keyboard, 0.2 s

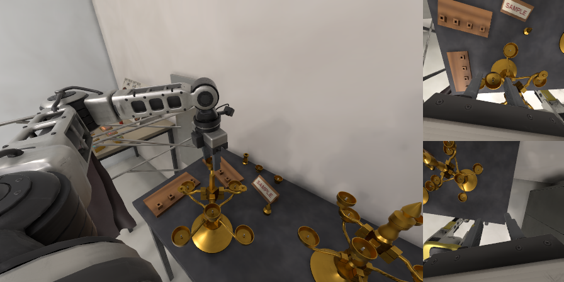R 418 189 -71, 7 98 18, 93 0 -37, 47. L 0 318 382, 8 100 5, 52 0 -85, 47. Base. Head 42 33. Camera 558, 0 54 84, 100 0 0

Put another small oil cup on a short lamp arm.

L> a3 r29 s6
